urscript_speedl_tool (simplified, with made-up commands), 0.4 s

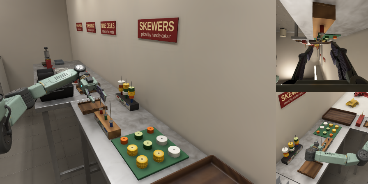R -212 366 888, 57 42 -71, 78 0 63, 54. Camera 489, 0 35 94, 100 0 0

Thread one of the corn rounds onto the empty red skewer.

speedl(in_tool([-0.174, -0.007, -0.020, 0.02, 0.28, 1.25]), a=5)
rq_move(139)
